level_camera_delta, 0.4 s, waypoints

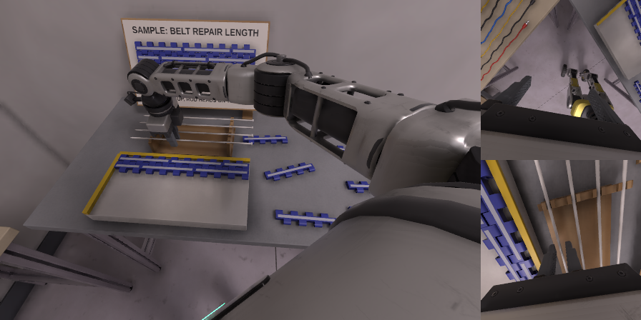R -201 429 429, 1 100 9, 7 -9 99, 19. L -376 113 -38, 0 100 0, 85 0 53, 110. Base. Head -32 51. Camera 483, 0 78 63, 100 0 0

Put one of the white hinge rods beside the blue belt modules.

R500500500500500500481 B500500500 E501500
